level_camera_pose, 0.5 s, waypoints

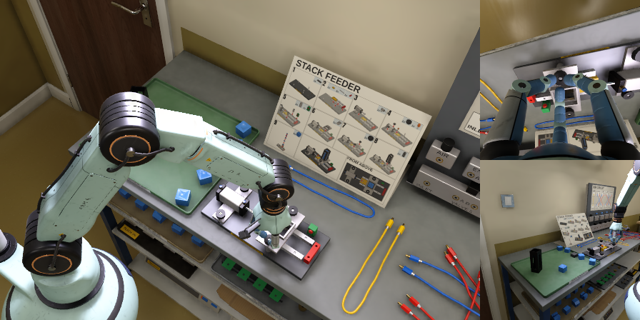R 71 1109 592, 0 100 0, -19 0 98, 15, tips 0 -15 147, 13 8 146, -14 7 147. Base. Camera 2104, 0 80 60, 100 1 0
R518777398500600500481500598015t500500500i500500500m500500500 B500500500

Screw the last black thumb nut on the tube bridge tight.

R518780398500600500443501582015t500501500m499501500
